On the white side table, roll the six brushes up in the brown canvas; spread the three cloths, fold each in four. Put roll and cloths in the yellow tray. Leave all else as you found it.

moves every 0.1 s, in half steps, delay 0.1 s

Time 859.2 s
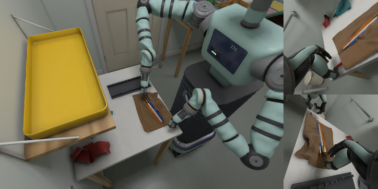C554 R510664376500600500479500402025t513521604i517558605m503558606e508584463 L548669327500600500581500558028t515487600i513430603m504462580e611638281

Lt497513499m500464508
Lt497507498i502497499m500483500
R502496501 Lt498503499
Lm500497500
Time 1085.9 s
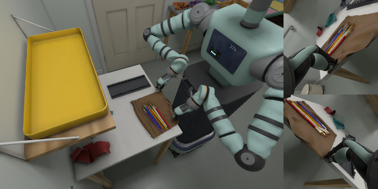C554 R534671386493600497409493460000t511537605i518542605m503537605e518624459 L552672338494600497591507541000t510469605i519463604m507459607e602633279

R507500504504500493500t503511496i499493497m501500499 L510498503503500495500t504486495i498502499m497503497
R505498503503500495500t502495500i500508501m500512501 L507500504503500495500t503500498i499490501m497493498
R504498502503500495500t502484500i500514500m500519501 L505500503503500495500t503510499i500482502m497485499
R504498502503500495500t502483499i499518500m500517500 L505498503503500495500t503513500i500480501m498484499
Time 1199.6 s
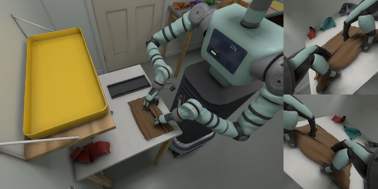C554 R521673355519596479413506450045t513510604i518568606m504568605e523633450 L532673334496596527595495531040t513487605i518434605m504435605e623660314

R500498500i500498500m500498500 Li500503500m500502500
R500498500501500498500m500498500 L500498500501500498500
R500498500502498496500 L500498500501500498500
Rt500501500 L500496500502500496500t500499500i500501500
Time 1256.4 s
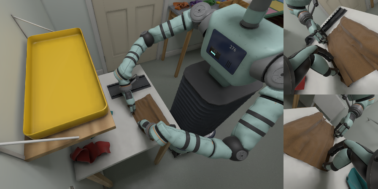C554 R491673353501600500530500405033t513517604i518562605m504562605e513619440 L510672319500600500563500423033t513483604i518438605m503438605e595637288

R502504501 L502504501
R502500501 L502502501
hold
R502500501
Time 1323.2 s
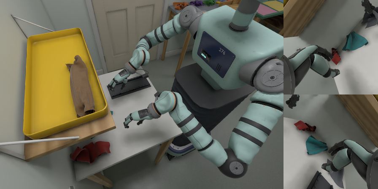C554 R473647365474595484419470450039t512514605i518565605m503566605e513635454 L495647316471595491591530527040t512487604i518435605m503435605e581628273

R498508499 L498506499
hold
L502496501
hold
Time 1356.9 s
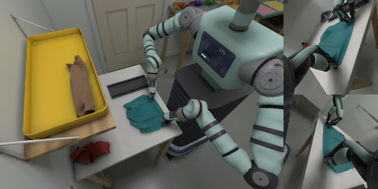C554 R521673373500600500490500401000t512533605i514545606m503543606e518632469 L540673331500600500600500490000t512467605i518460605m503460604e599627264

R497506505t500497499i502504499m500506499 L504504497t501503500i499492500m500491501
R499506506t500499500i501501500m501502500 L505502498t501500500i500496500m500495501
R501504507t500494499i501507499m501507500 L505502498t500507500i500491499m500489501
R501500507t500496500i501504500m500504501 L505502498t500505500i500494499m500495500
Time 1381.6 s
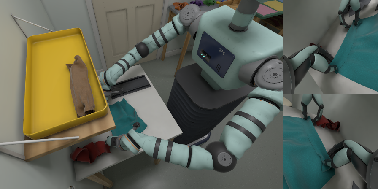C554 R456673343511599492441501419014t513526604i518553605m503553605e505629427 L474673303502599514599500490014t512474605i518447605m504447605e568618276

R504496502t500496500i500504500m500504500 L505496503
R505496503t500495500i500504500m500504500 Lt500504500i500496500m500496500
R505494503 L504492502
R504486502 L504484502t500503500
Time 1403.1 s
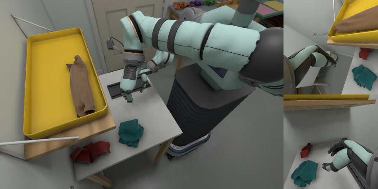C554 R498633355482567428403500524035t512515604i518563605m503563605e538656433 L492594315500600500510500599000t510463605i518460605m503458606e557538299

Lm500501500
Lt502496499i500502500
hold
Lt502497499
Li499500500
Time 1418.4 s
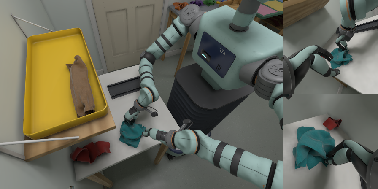C554 R492673330502600495406500465000t511530606i518542606m503545606e514636416 L517651305488596527597517482038t512486604i518435606m504435605e597577252

hold
R499500502
hold
R499502502
hold
hold
hold
R499502502
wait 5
R500496504
R500488504
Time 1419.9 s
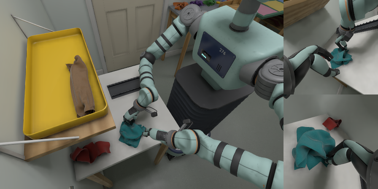C554 R491673330502600495406500465000t512530606i518542606m503545606e514636415 L517651305488596527597517482038t512486604i518435606m504435605e597577252

R498482504
R499480506
R500484513500498500500 L502496505
R499488520500496500500 L501498507
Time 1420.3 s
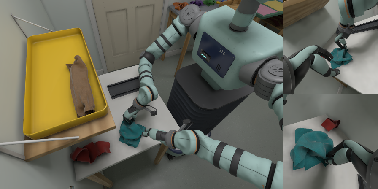C554 R491671331502600495406500465000t511530606i518542606m503545606e513636416 L517652305488596527597517482038t512486604i518435606m504435605e597577252

R497490528500492500500 L499500511498498499500
R496490536498490499500 L498500513497496496500
R496492543498488499500 L497502514497496496500
R496492547498486499500 L496504516495496497500
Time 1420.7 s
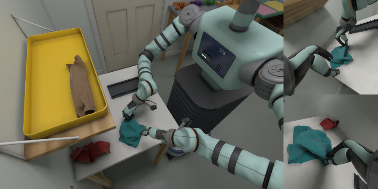C554 R490669336502600495408500460000t511530606i518542606m503545606e511636422 L517652306489596526597516483038t512486604i518435606m504435605e596578252

R496492552498484499500e485488562 L496504516495496497500e477502506
R495492555499484497500 L497502519496496496500e477500506
R495494555499484497500 L497502519496496496500e476508508
R496494552498484499500 L498504517496494496500e479508505
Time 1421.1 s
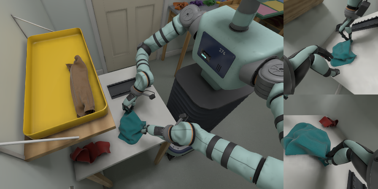C554 R489667347504600494414500450000t512530606i518542606m503545606e509634436 L516653310491597522598513485038t512486604i518435606m504435605e592579253

R496494547498484499500 L496504516e479508507
R496496543501486498500 L497502514496496498500
R498496535501490498500 L499502511496496498500
R498496526498492499500 L500500509
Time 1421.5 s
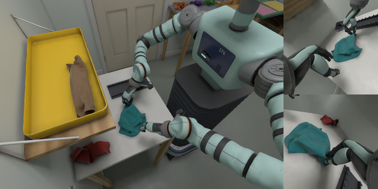C554 R488667357505600493420500440000t512530606i518542606m503545606e508631449 L515655313492598519599510489038t512486604i518435606m504435605e588581254

R499496515 L500498504498498499500
hold
hold
hold
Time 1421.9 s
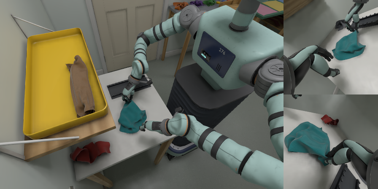C554 R488667361506600493422500437000t512530606i518542606m503545606e508629453 L515655314493598518599509490038t512486604i518435606m504435605e587581255

hold
R502490496500498500500 L504494502502500501500
R504480493 L504492500504500502500
R503468490499496502500 L505490498505498503500
R504462487498496504500 L506488496507496504500
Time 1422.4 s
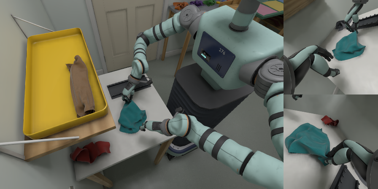C554 R488665360506600493423500436000t512530606i518542606m503545606e508629453 L515654314492598519599510490038t512486604i518435606m504435605e588581255

R505458485499496502500 L507486495509496504500
R504452484497494501500 L509484496509496504500
R504448484496494503500 L509484496509496504500
R503446486498494504500 L506484496508496506500
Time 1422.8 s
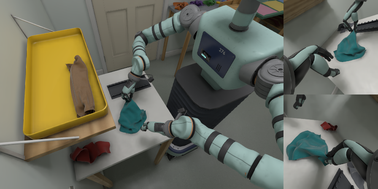C554 R488656357504600492425498433000t512530606i518542606m503545606e504626450 L516652313489596525599513494038t512486604i518435606m504435605e592582253

R503448486499494502500 L505486498508496506500
R502448487497494501500 L505486498509496504500
R502448487496494503500 L505486498507496504500
R501446489 L504486500507496504500
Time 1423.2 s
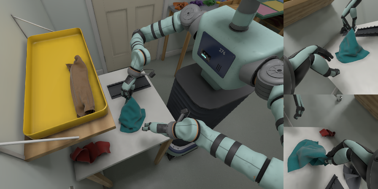C554 R489645353503599490429495430000t512531606i518542606m503545606e501620446 L517649312484594531599517498038t512486604i518435606m504435605e597582252

R501442489499494502500 L504484500509496504500
R499438488496492503500 L504484500509496504500
R499436488496494503500 L504484500507494504500
R499434488496494503500 L506484501507494504500
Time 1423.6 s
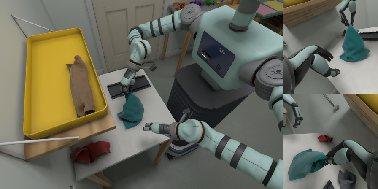C554 R488633350501599489432493427000t512531606i518542606m503545606e497614443 L517646312480591536598520502038t512486604i518435606m504435605e601583251

R498432490496492503500 L504484500508496506500
R498432490497492501500 L504484500509496504500
R498434490497494501500 L504484500507494504500
R496436489496494503500 L504486500507494504500
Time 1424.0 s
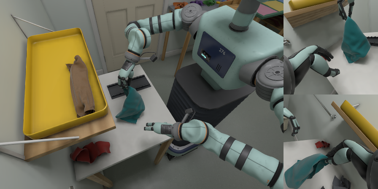C554 R488618347501599487436490424000t512531606i518542606m503545606e493605440 L518643311476588541597523508038t512486604i518435606m504435605e604584250

R497440492496494503500 L504486500507496504500
R499446493499494502500 L504486502504496504500
R499452493499494502500 L504488502505496503500
R498458495497496501500 L504490502505498503500
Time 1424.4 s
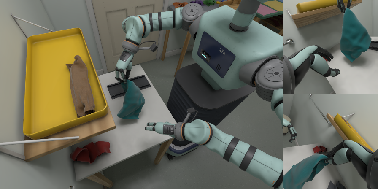C554 R487606345500599485440488421000t512531606i518542606m503545606e491596437 L518640311472586544596525513038t512486604i518435606m504435605e607585250

R499464497497496501500 L502492501504498502500
R498472499 L501494503502498501500
R500486500 L501494503
R502494501499500502500
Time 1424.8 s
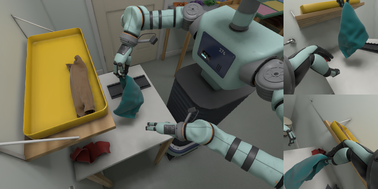C554 R486598343500599484442487420000t512531606i518542606m503545606e491592435 L519639311470584546596525515038t512486604i518435606m504435605e608585250

Re500510496
hold
hold
hold
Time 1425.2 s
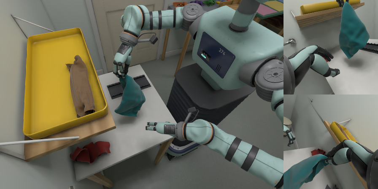C554 R486598343499599484442486420000t512531606i518542606m503545606e491593434 L519639311470584546596526515038t512486604i518435606m504435605e608585250

R503496504
hold
hold
hold
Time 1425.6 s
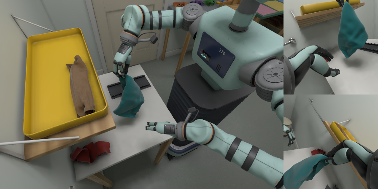C554 R486598343499599484442486420000t512531606i518542606m503545606e491592435 L519639311470584546595526515038t512486604i518435606m504435605e608585250

hold
hold
hold
hold
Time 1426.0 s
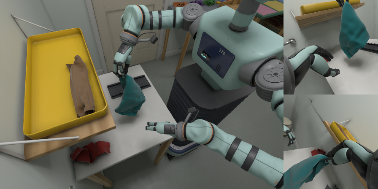C554 R486598343499599484442486420000t512531606i518542606m503545606e491592435 L519639311470584546596526515038t512486604i518435606m504435605e608585250

hold
hold
hold
hold
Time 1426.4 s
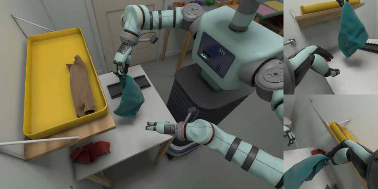C554 R486598343499599484442486420000t512531606i518542606m503545606e491592435 L519639311470584546596526515038t512486604i518435606m504435605e608585250

hold
hold
hold
hold
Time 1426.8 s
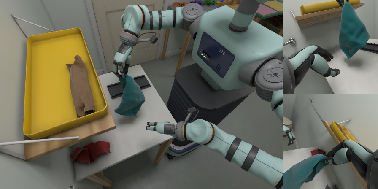C554 R486598343499599484442486420000t512531606i518542606m503545606e491592435 L519639311470584546596526515038t512486604i518435606m504435605e608585250

hold
hold
hold
hold
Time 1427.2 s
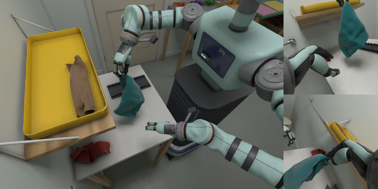C554 R486598343499599484442486420000t512531606i518542606m503545606e491592435 L519639311470584546596526515038t512486604i518435606m504435605e608585250

hold
hold
hold
hold
hold
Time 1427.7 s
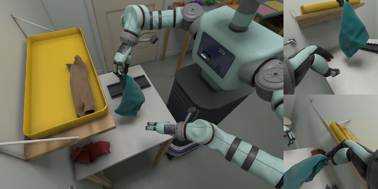C554 R486598343499599484442486420000t512531606i518542606m503545606e491592435 L519639311470584546596526515038t512486604i518435606m504435605e608585250

hold
hold
hold
hold
hold
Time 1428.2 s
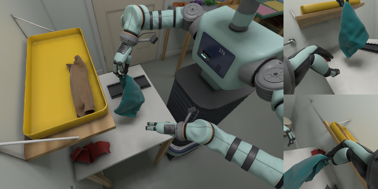C554 R486598343499599484442486420000t512531606i518542606m503545606e491592435 L519639311470584546596526515038t512486604i518435606m504435605e608585250

hold
hold
hold
hold
hold
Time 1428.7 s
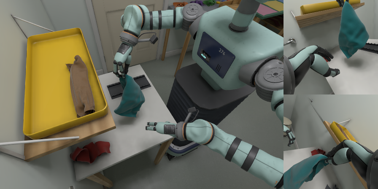C554 R486598343499599484442486420000t512531606i518542606m503545606e491592435 L519639311470584546596526515038t512486604i518435606m504435605e608585250

hold
hold
hold
hold
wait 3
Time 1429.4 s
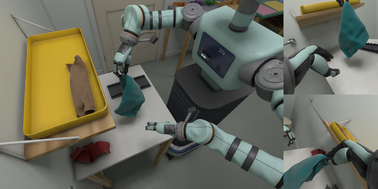C554 R486598343499599484442486420000t512531606i518542606m503545606e491592435 L519639311470584546596526515038t512486604i518435606m504435605e608585250

hold
hold
R499498502500506500500 L504498502502496501500t500499500i500502500m500501500
R499498502500512500500 L504498504504492502500t501494499i500505499m500502499
R500496500501516498500 L504498504505492503500t500498500i500503500m500502500
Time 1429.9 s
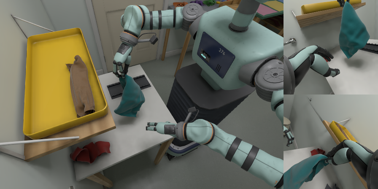C554 R486598343499599484440486421000t512531606i518542606m503545606e491592434 L519639311469583546595526517037t513486604i518436606m504436605e609586250

R498496499501518498500 L504498504505490503500t500496500i500503500
R496496498501520498500 L504498506505486503500t500490499i500507499m500504500
R496496500503524499500 L504498506507484504500t500499500i500502500m500501500
R497498501503528499500 L504496506507484504500i500499500m500501500
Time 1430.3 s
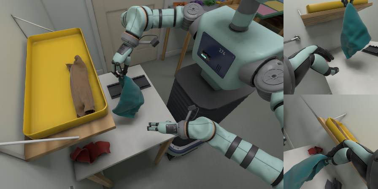C554 R485598343498599485429488431000t512531606i518542606m503545606e490589433 L519639312463580547593526527025t513479604i518443605m504439605e610590250

R497496501500528500500 L504496506507484504500
R496496498500530500500 L504498509509482504500e498526504
R496496498503532499500 L504500509509480504500i500499500e496530504
R496496500503532499500 L503498508509480504500
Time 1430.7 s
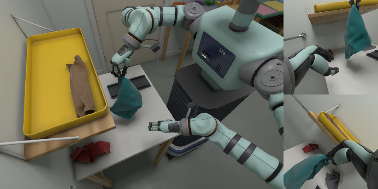C554 R484598342495599487415489449000t511531606i518542606m503545606e490583429 L519639313455576546587527541030t513482604i518440605m504439605e611595251

R496496500503532499500 L502498510511480505500
R495496497501534498500 L502498510511478505500
R496496498501534498500 L504498511509478504500
R497496501503534499500 L503498513509478504500
